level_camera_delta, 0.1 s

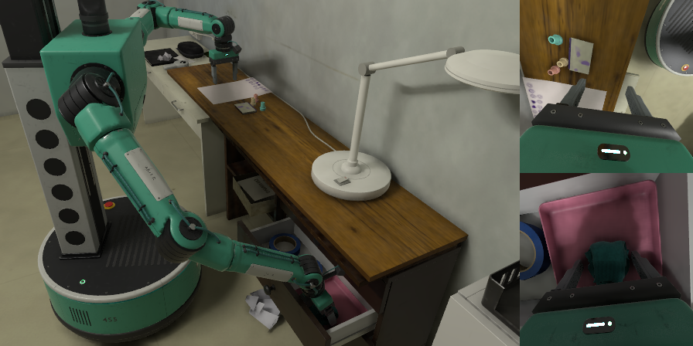R 208 1055 870, 31 93 17, 47 1 -88, 93. L -131 641 1682, 1 100 0, -88 1 -48, 77. Camera 1080, 1 55 84, 100 -2 0

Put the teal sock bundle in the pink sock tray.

R499494499500500500500 L500500500500500500500
